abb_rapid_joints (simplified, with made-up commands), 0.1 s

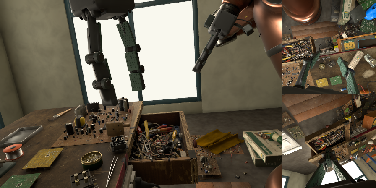R joints 97 4 -74 131 42 -103 97, 399 264 171, 31 46 -83, -63 75 18, 0. L joints -44 60 81 125 100 -109 20, 272 651 206, -7 -6 -100, -33 94 -3, 74. Torso joints 49. Camera -23 842 279, 77 -59 -25, -63 -77 -12
T_ROB_R: MoveAbsJ [96.7,4.0,-73.7,130.7,41.7,-102.8,97.2], v10, fine, tool0;
T_ROB_R: g_MoveTo 0.0;
T_ROB_L: MoveAbsJ [-44.1,59.9,80.7,125.5,99.8,-109.3,19.8], v10, fine, tool0;
T_ROB_L: g_MoveTo 73.7;
Set_torso [48.6];

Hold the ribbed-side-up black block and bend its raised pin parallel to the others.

T_ROB_R: MoveAbsJ [99.3,2.3,-81.8,124.5,32.4,-90.5,93.1], v400, fine, tool0;
T_ROB_L: MoveAbsJ [-46.0,66.9,76.1,122.3,101.9,-103.4,34.1], v300, fine, tool0;
Set_torso [49.6];
